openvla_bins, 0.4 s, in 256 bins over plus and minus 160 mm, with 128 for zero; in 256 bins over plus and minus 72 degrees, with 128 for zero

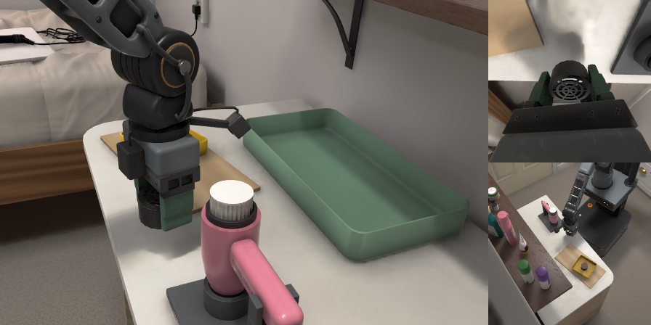R -102 52 591, -4 87 49, 59 42 -70, 58. Camera 403, 5 -87 -49

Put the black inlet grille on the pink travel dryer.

143 72 82 128 132 131 130
